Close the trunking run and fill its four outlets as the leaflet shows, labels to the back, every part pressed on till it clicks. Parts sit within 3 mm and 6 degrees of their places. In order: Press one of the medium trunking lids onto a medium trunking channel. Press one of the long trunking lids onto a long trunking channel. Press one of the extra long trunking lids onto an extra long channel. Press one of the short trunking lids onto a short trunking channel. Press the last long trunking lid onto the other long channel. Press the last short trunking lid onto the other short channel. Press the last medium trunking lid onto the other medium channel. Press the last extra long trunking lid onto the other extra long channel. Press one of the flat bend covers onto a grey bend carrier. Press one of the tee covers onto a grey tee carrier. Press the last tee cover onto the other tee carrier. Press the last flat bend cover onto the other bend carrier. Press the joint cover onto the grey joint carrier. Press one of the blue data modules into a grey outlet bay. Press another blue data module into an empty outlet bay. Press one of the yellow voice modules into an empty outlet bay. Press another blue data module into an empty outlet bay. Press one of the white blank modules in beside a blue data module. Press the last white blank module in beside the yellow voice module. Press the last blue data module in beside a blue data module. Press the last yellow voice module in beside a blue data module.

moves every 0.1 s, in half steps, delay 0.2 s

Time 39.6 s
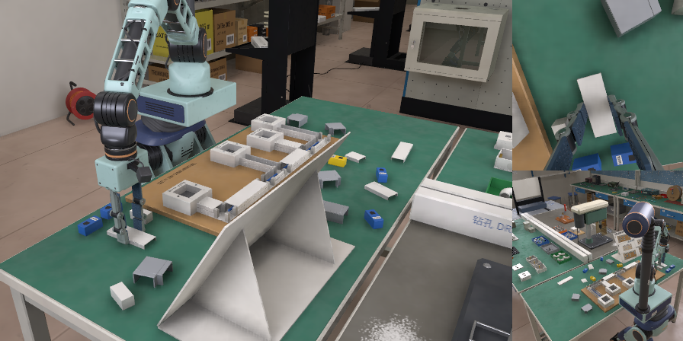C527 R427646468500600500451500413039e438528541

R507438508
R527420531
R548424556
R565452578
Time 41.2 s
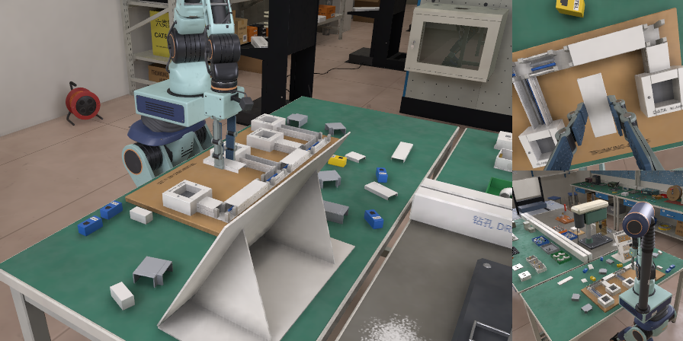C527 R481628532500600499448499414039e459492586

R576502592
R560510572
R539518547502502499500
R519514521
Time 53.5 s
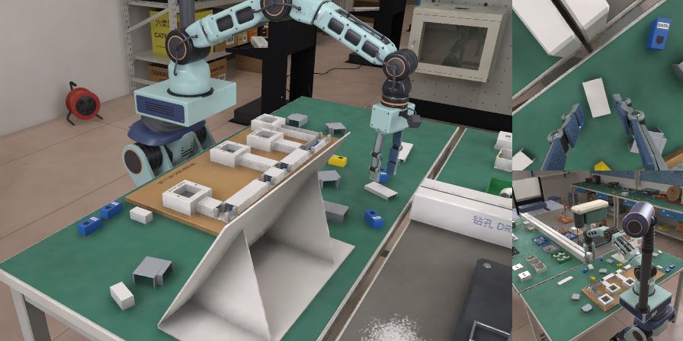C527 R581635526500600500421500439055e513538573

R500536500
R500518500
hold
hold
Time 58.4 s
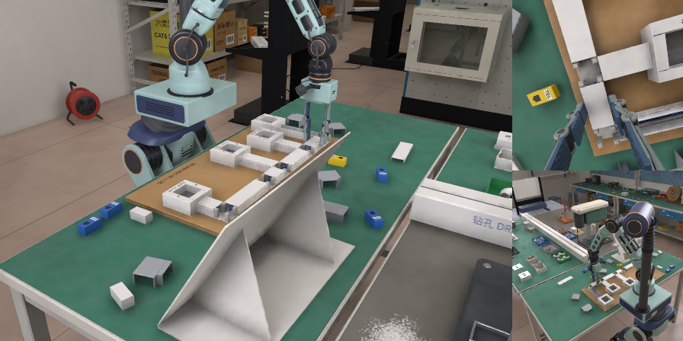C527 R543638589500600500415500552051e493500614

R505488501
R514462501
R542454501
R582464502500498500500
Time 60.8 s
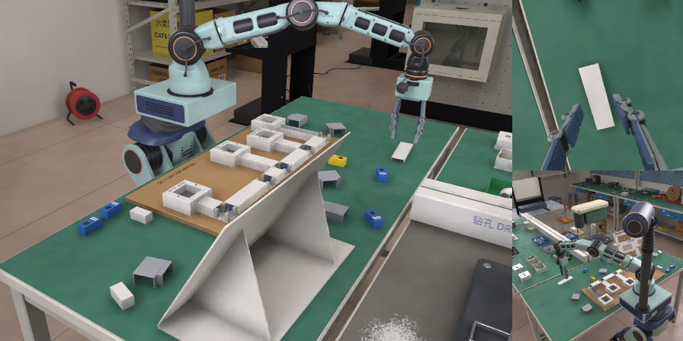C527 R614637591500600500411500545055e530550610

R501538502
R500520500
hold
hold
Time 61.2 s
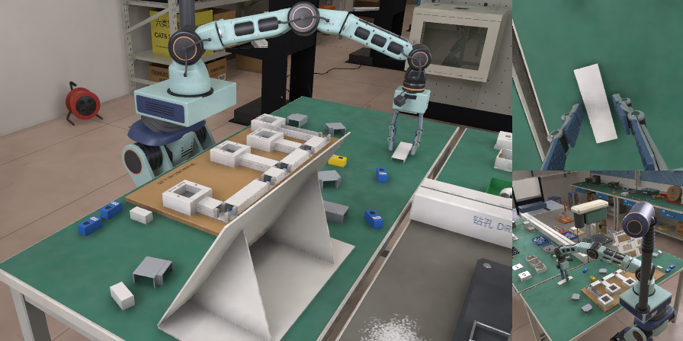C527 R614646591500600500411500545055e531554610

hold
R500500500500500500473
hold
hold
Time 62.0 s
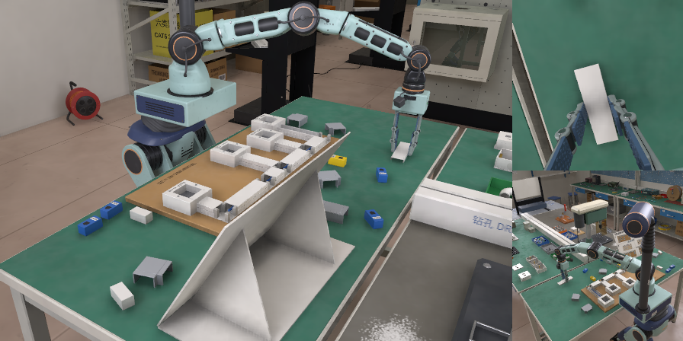C527 R613646591500600500411500545039e530553610

R498468501500496500500
R490436503500490500500
R462418510500474500500
R429422520500456500500
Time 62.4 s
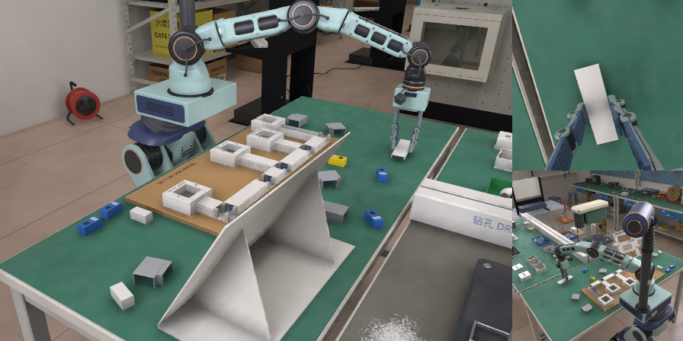C527 R613639592500600500409500542039e529548610

R400448530500444500500
R385480536499438503500
R376498537500434504500
R375500535500432504500
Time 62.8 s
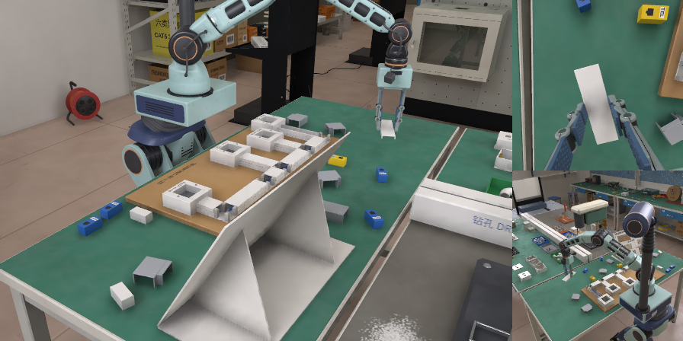C527 R593628597502600500400502504039e515520615

R375500535499430503500
R375502535499428503500
R376500534500432504500
R376500534502436503500
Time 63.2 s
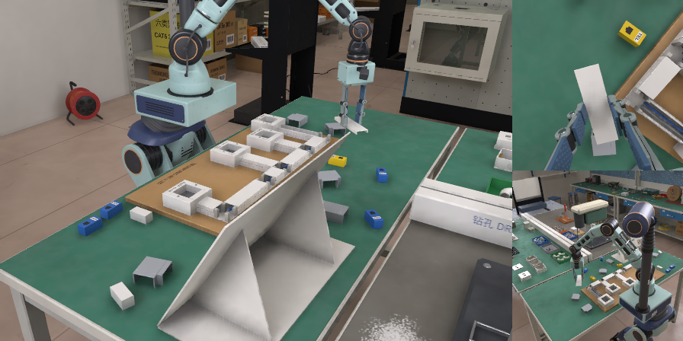C527 R566628605502600499411501453039e497503615

R379500535502442503500
R384504532500450504500
R410512524499466503500
R440518516501480502500
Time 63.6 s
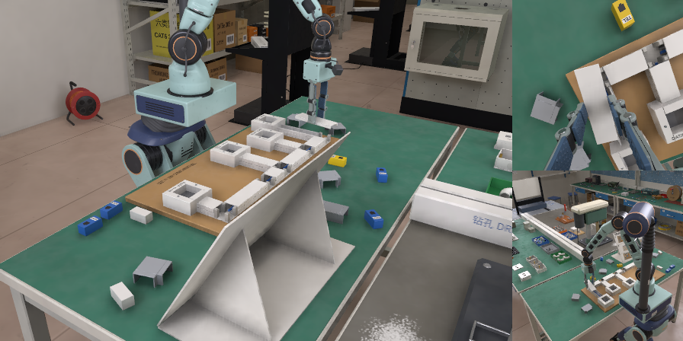C527 R540628612501600500440500420039e480493615

R473514509
R492506502501498502500
hold
hold
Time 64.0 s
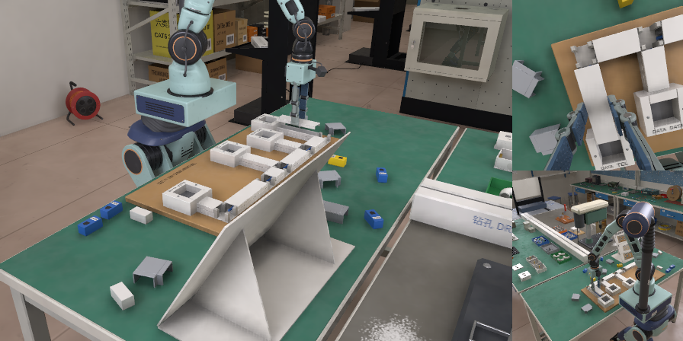C527 R532631614501600500448500415039e477492616

R503506501
R504512500
R504520500
R503526501
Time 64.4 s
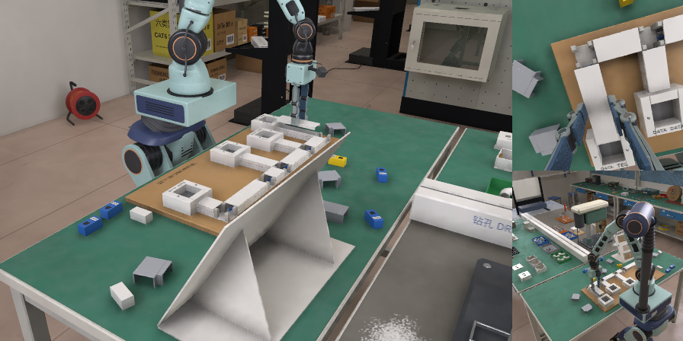C527 R532632614500600500448500415039e479492615

R500528500
R498526501
R498526501
R500526500
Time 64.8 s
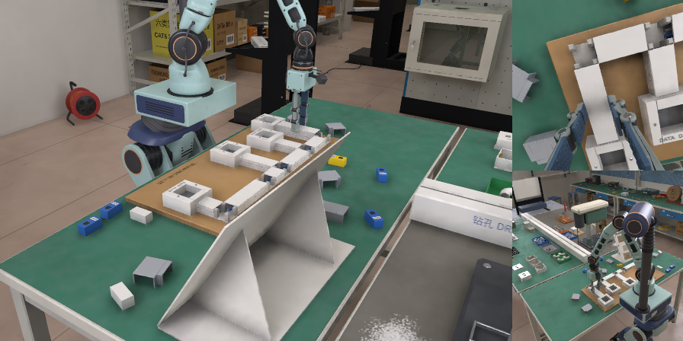C527 R533638614501600500448500415039e484495615

R500520500
hold
R500508500
R500496500
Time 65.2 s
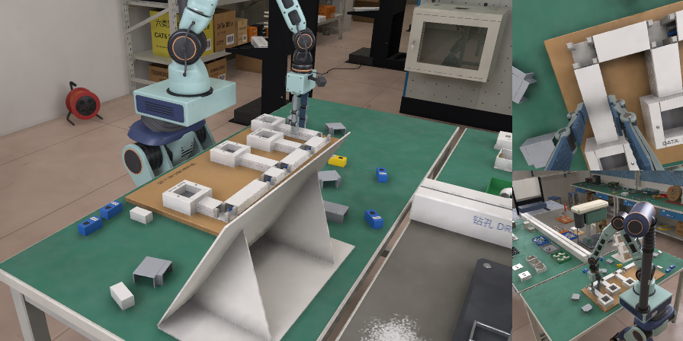C527 R533639615500600500448500415039e485495616

R500494500
hold
hold
R502494499500500500533
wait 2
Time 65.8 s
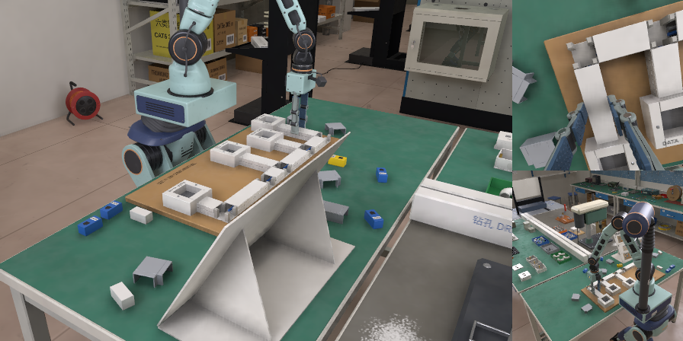C527 R533639615500600500448500415039e484495616

hold
hold
hold
R507486505500496500500
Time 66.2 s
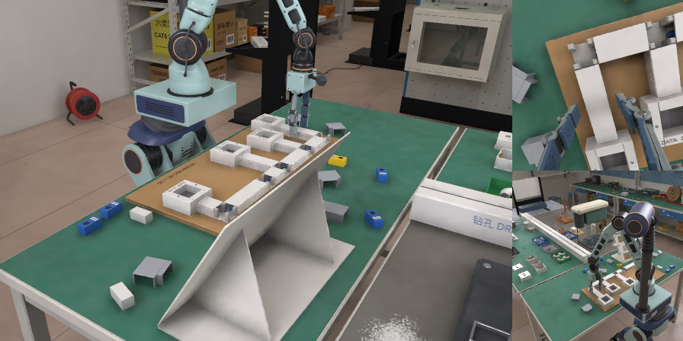C527 R533638614500600500448500415072e484495616

R520458511500490500500
R550450527500472500500
R584470546500448500500
R611490561501430502500
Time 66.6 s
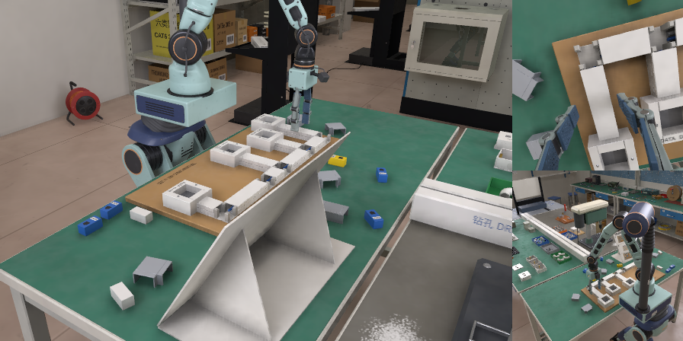C527 R536632616501600500453500412072e481493616

R617498564501422502500
R603504554500434500500
R578510543499456498500
R548512528501476497500
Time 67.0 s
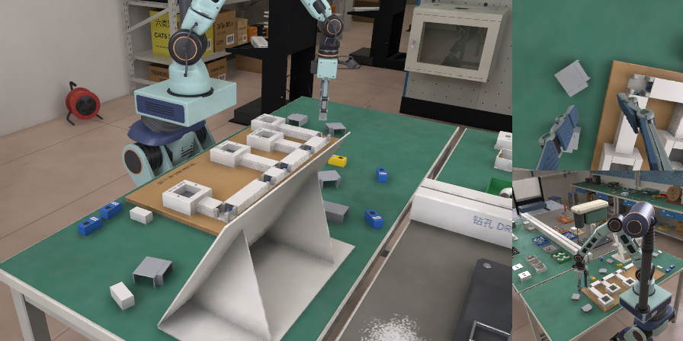C527 R559629629499600500503500400072e497502617

R520506511
hold
R499500498
R500500500500500500500
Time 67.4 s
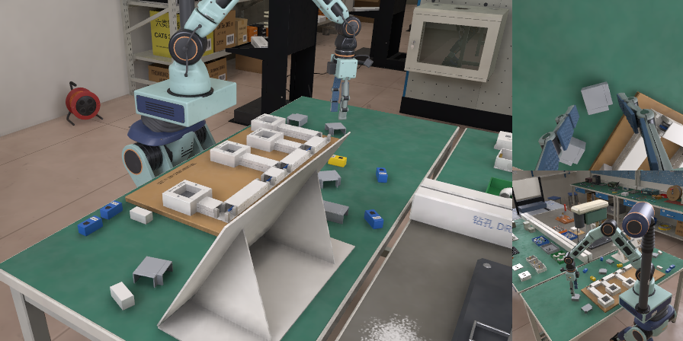C527 R568631634500600500519500402072e501506618

hold
hold
R500526500
R500550500
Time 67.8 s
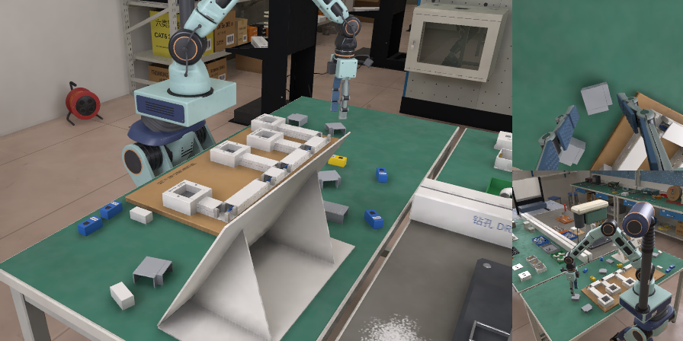C527 R568631634500600500519500402072e501506618

R500554500
R500536500
R500518500
R500506500
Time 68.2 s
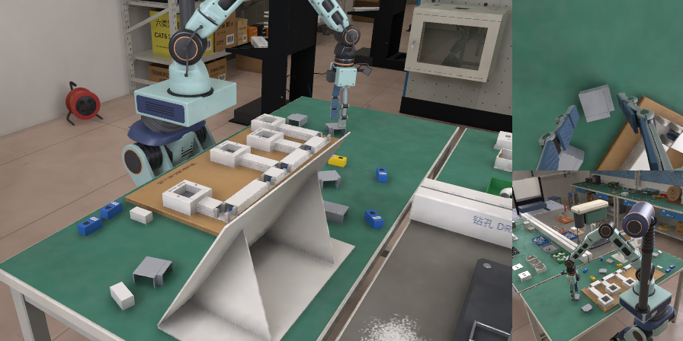C527 R568640634500600500518500402072e506510618

hold
R500500500
R500500500500500500473
hold
hold
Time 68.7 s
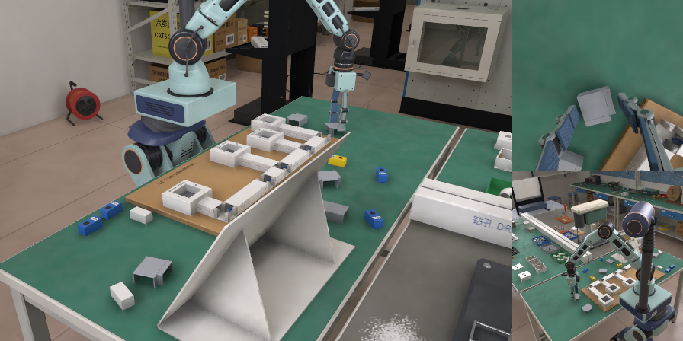C527 R568642634500600500518500402072e506511618

hold
hold
hold
R500496500500502500500
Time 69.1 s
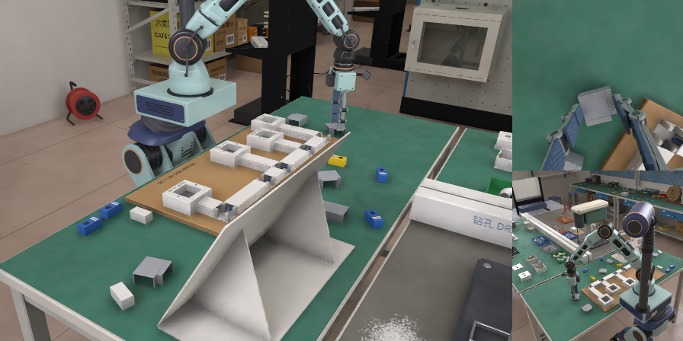C527 R568642634500600500518500402056e506511618

R499472498500504500500
R496444493500510500500
R484426472500526500500
R472424447500544500500
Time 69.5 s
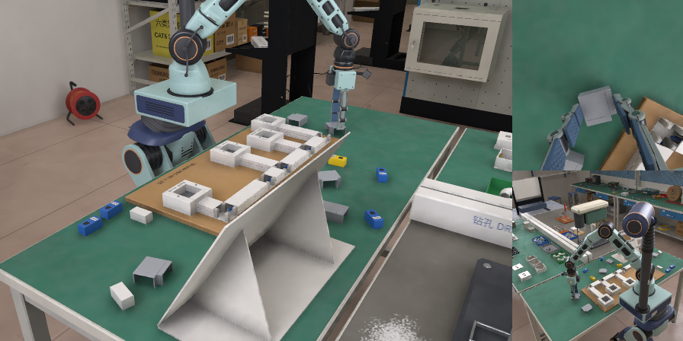C527 R568637633500600500516500401055e503508618

R459448420500558500500
R450478404501564502500
R447498399501562502500
R449508407499554503500
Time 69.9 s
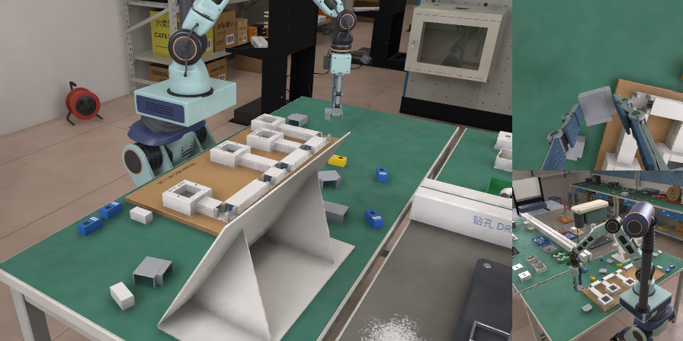C527 R561624620501600500481500402055e491499614

R464520433498536501500
R480528461498518501500
R490522483
R498512497
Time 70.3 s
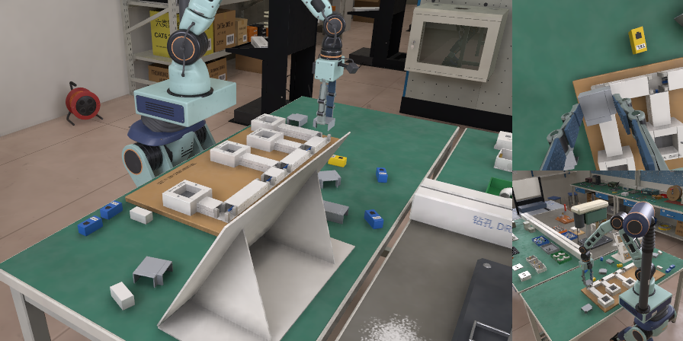C527 R551627603500600500449501414055e488497610

R500506500
hold
hold
hold
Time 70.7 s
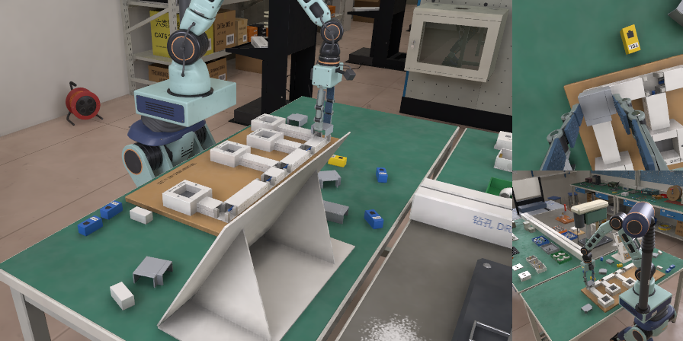C527 R551630601500600500448500415055e489498610

R501504502501500502500
R501508502
R501512502501500502500
R501512502
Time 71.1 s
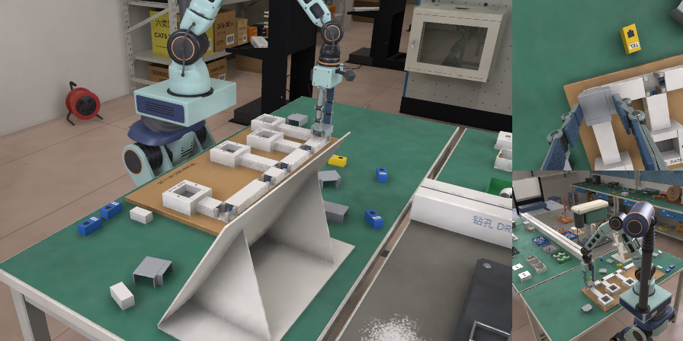C527 R551631602499600500448500415055e490498610

R500508500
hold
hold
hold
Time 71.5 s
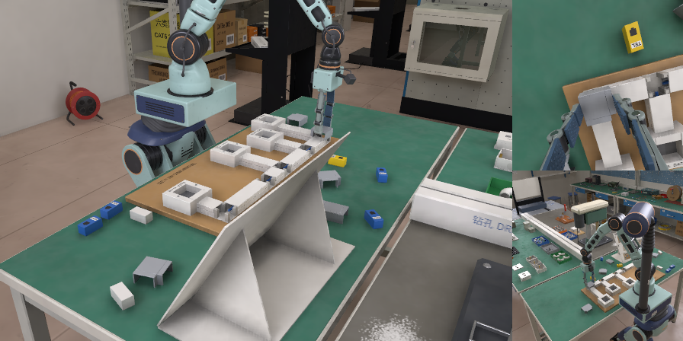C527 R551632602499600500448500415055e491499610

R500512500
R500522500
R500524500
R500518500
R498510501
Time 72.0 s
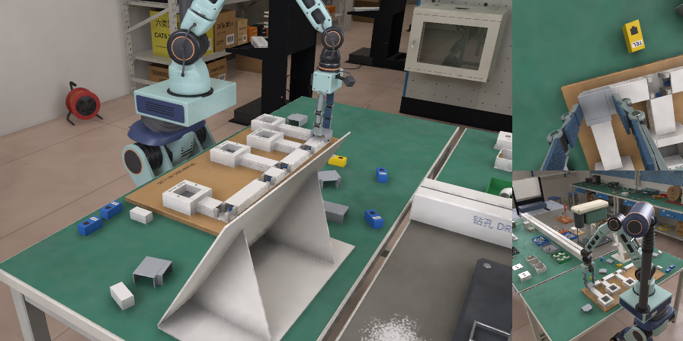C527 R551635602499600500448500415055e493501609

hold
hold
R500504500503500501510
R500504500503500501509
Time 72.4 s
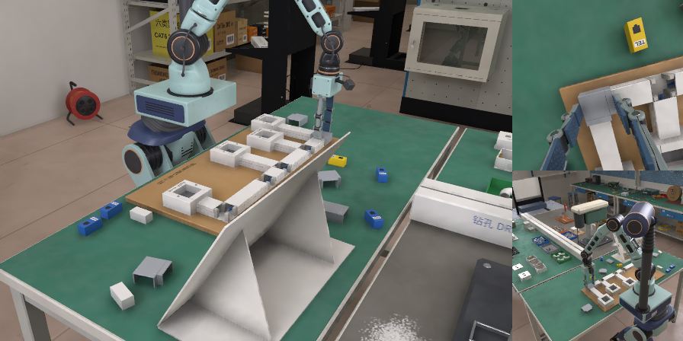C527 R551637602499600500448499415055e494501609

hold
hold
R500494500
R500484500
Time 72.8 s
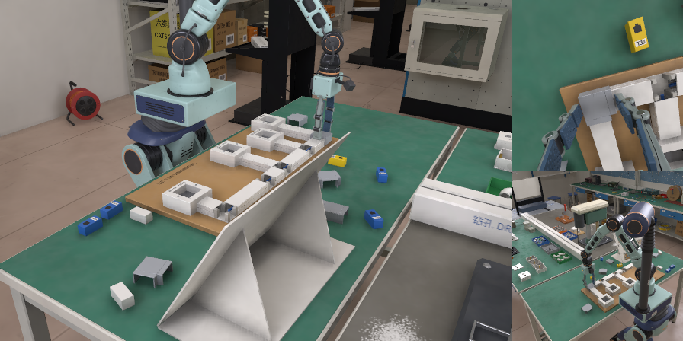C527 R551637602499600501448500415064e494501609

R500480500
hold
hold
hold
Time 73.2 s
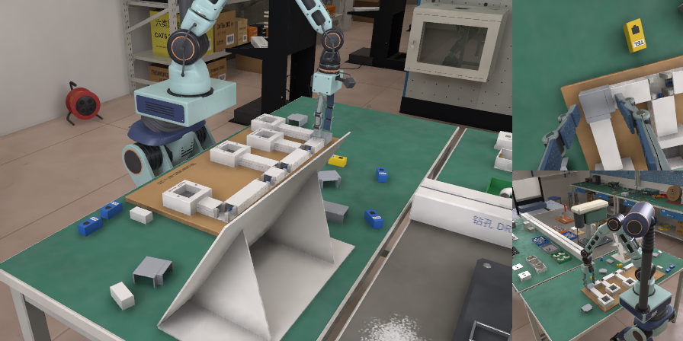C527 R551634602499600501448500415065e492500609

R500500500500500500460
R500500500500500500460
R500500500500500500460
R500500500500500500467
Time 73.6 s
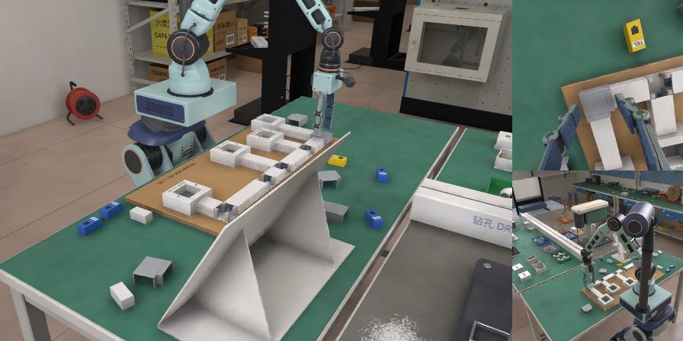C527 R551634602499600501448500415060e492500609

hold
hold
hold
hold
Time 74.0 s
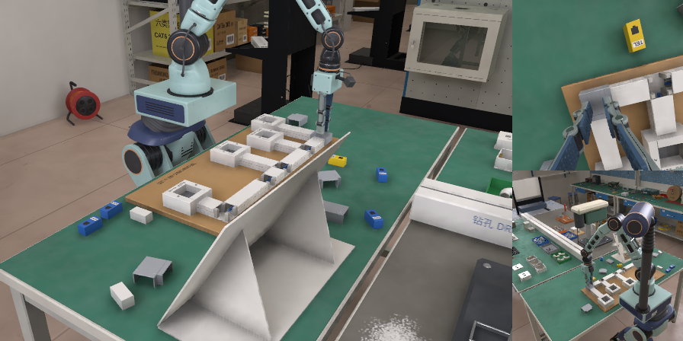C527 R551634602499600501448500415022e492500609

R503502501499502498500
R505508504498502497500
R505516504
R502528503
R503526501
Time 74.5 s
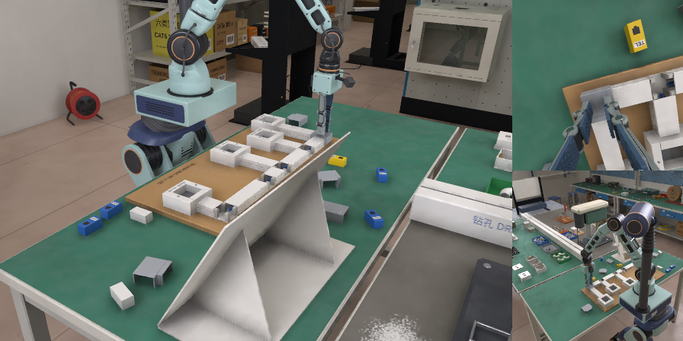C527 R551636602500600500447500415022e493501610

hold
R503520501500500500500
R503510501
R503504501
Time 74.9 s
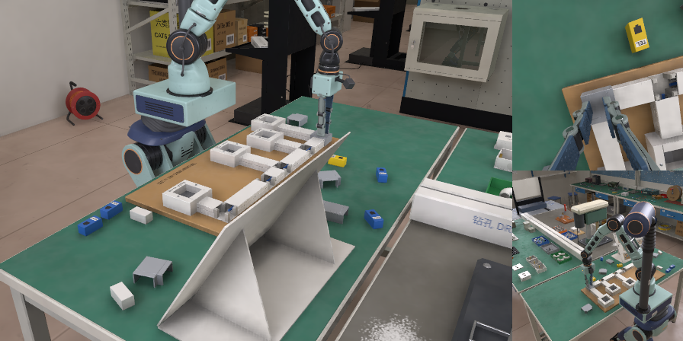C527 R551636602500600500447500415022e494501610

hold
hold
R496480516500500500540
R490460538500500500540
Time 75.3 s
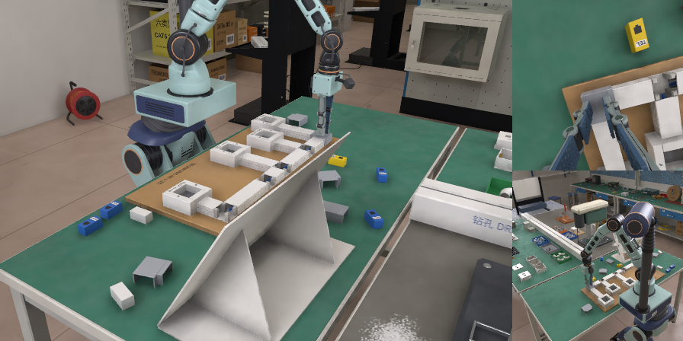C527 R551636602500600500447500415022e493501610

R477464576499500498540
R465482608500498500540
R460494624500498500540
R460498624500498500529
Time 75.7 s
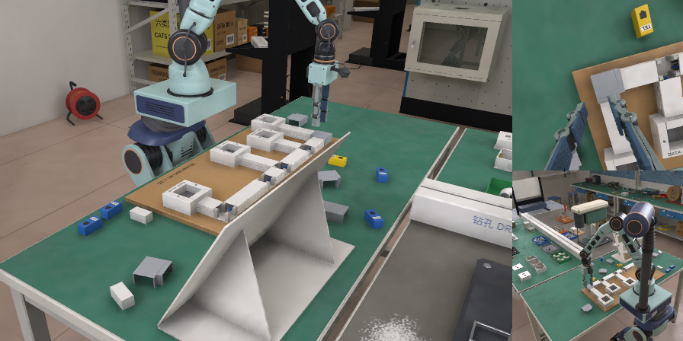C527 R547630618501600500448500415054e486496617

R460500624
R462502619
R468508597
R479510565
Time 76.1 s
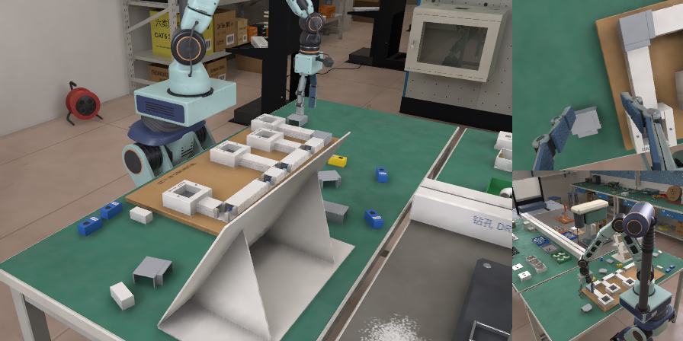C527 R538630645501600499448500414083e482494627

R490508531
R497502511
hold
hold
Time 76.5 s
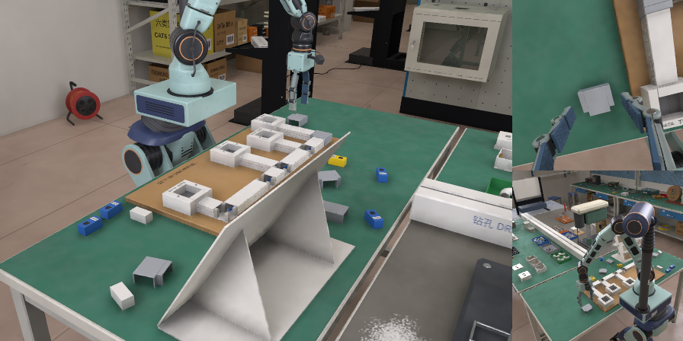C527 R535631654501600499448500414083e482495631

R501526502
R502552503
R501554502
R500538500
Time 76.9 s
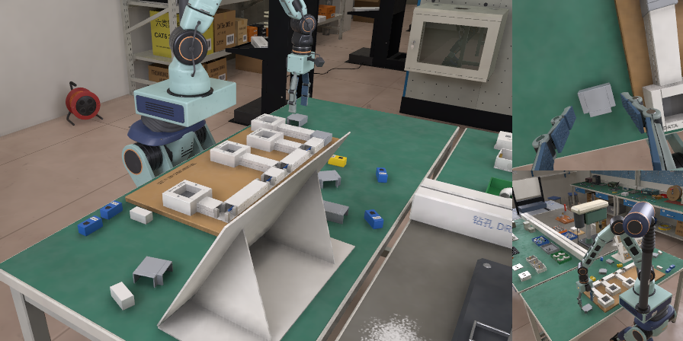C527 R535637654500600500448500414083e486497632

R499518498
hold
R500500500
hold
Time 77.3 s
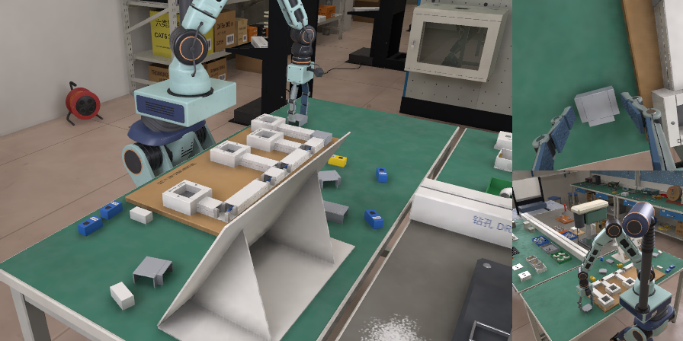C527 R535642654500600500449500414083e490499633

R500500500500500500473
hold
hold
hold
hold
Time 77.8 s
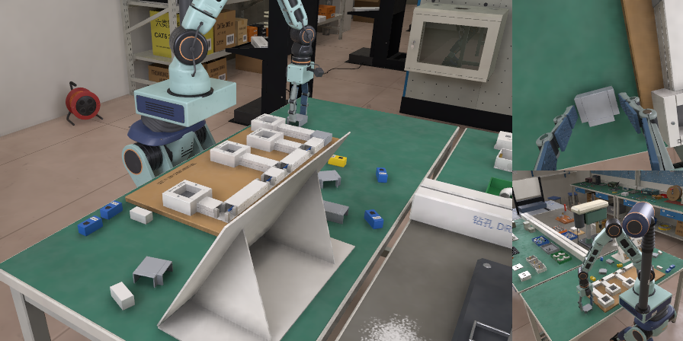C527 R535642654500600500449500414067e490499633

hold
R500494500
R501464497
R501432486
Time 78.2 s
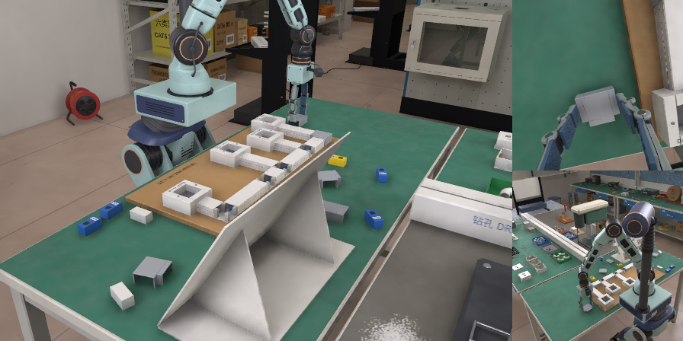C527 R535641654500600500449500414066e489499633

R499420450
R500428412
R500456383
R499486369499502503500
